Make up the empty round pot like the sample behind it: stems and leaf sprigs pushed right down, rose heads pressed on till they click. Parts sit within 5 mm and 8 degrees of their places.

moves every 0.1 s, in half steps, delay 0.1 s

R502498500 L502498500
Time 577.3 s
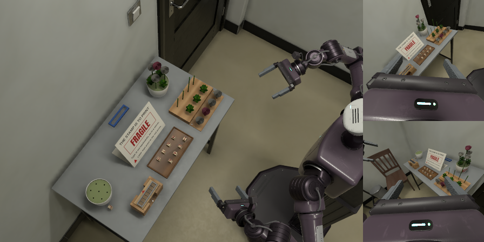C565 R599857455415538463465513593110e712876503 L550859348463547580589543516110e632874274

B504501502
B513503506
B526505512
B538507517
B546509521
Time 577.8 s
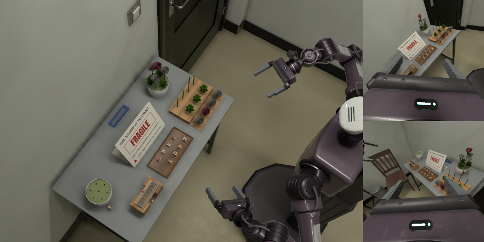C565 R591857456416538461463513592110e704876506 L545858348461547579588544518110e629874276

B550510523
B550510523
B547510522
B540509519
B531506514
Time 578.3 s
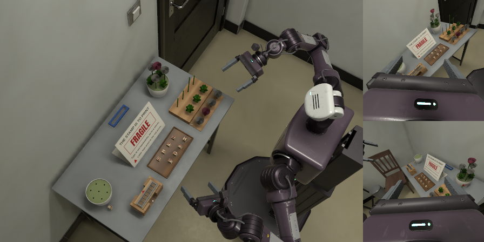C565 R559857462420538454455513588110e670876521 L522859350454547575587543525110e614874284

R508498498 B518503508
hold
hold
hold
hold
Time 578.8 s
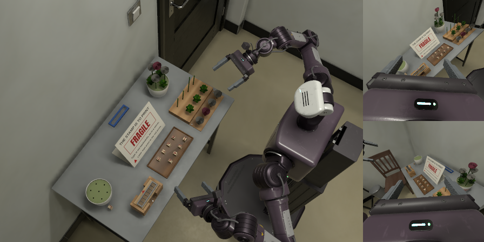C565 R553857462421538452453513587110e658876525 L519858350453547575586543527110e609874287

hold
hold
hold
hold
hold
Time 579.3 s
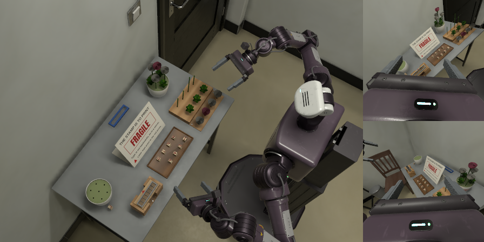C565 R552857463421538452453513587110e658876525 L518859350453547575586543527110e609874287

hold
R514500516 L494506518500498498460
R526500530 L487514540500496496460
R537500539 L479520562502494496460
R541498545 L473524578502492494500
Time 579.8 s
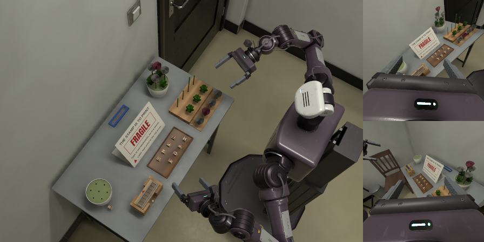C565 R556857467421538452453513587110e664875524 L515861356452548574586541529109e607874287

R543498547 L469530589502490494460e444490491
R541500545 L467532591502488494463e434482491
R541500545 L465532591502488494500e426470491
R541498547 L465532591502490492500e412462495
R541500547 L467532593502490492500
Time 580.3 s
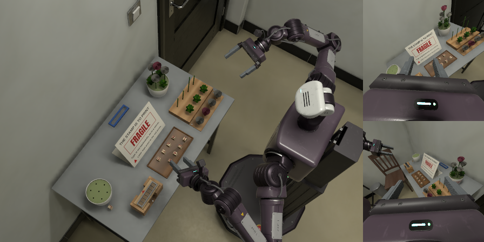C565 R567857479421538452453513587110e682874520 L506869380449550570586535538050e591870285

R541500545 L469532590502490494500
R541500545 L473534590502488492500
R543498545e514516488 L477536592502488492500
R541498545e528500488 L484538594502488492500
R541500545e536490485 L491540592502486490500
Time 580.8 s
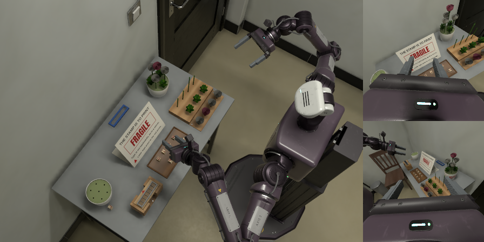C565 R578857492421538452453513587110e685883515 L499879406447554565584527546050e562858290

R541500545e536486485 L500542592504486490500
R541500545e534484487 L505546592504486490500
R535498537e528482492 L515548590502484490500
R524498526e520484494 L523548588502484490500
R514500512 L529548584502484490500
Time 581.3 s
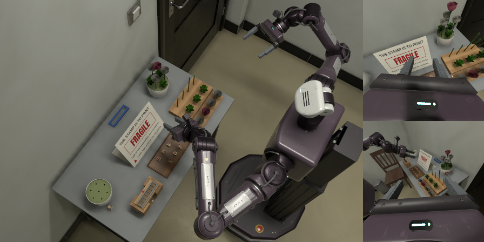C565 R588857504421538452453513587110e694880511 L501892432444558559579518558050e534850312

R506500502 L537550579502486488500
L545550575504486488500e452492627
L551548571504484488500e462500635
L557548567502484488500e476506638
L563550565502484488500
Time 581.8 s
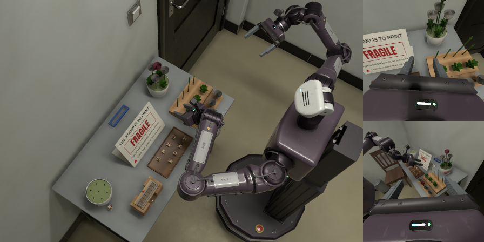C565 R589857505421538452453513587110e695879511 L513906453443563552572508569050e520848346

L563546559504486490500e504504626
L559540549504488490500e514482616
L545528533502490492500e519472588
L530518522502492494500e519474562
L514508508e510486530
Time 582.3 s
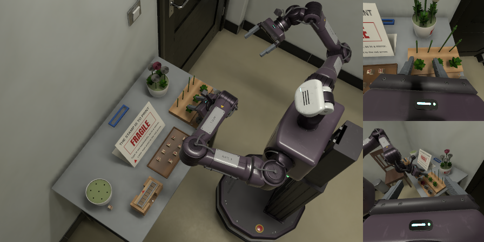C565 R589857505421538452453513587110e695879511 L527917467443567547564501577050e522846378

L504502500
hold
hold
hold
hold
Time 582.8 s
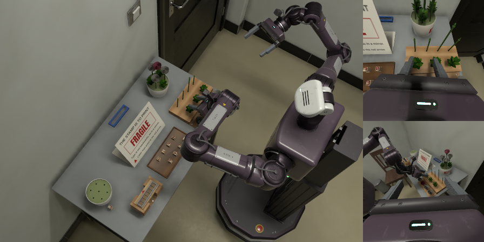C565 R589857505421538452453513587110e695879511 L528918468443568546563500578050e523844382

L502496496
R502496496
hold
hold
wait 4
L486510492
